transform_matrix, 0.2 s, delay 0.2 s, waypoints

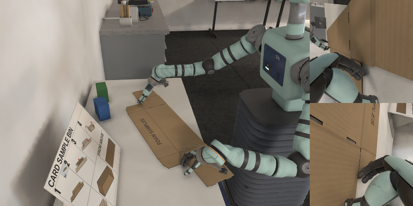R 685 -298 749, 42 -32 -85, 48 87 -10, 43, tips 13 12 104, 18 68 105, 4 67 105. L 525 256 748, 59 7 -80, 2 99 10, 41, tips 13 -12 104, 18 -65 106, 3 -67 105. Base. Camera 695 954 1511, -6 -84 -53, -100 7 -1
right matrix: -0.773 0.480 0.415 0.685 0.368 0.872 -0.323 -0.298 -0.517 -0.096 -0.851 0.749; gripper: 0.043; thumb: 0.013 0.012 0.104; index: 0.018 0.068 0.105; middle: 0.004 0.067 0.105
left matrix: -0.808 0.019 0.589 0.525 0.074 0.995 0.070 0.256 -0.585 0.100 -0.805 0.748; gripper: 0.041; thumb: 0.013 -0.012 0.104; index: 0.018 -0.065 0.106; middle: 0.003 -0.067 0.105
base: 0.000 0.000 0.000

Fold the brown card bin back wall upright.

right matrix: -0.775 0.478 0.414 0.696 0.362 0.872 -0.329 -0.305 -0.518 -0.105 -0.849 0.755; index: 0.019 0.066 0.105; middle: 0.004 0.066 0.105
left matrix: -0.808 0.018 0.589 0.523 0.076 0.994 0.073 0.251 -0.585 0.104 -0.805 0.746; gripper: 0.042; thumb: 0.012 -0.012 0.104; index: 0.019 -0.067 0.105
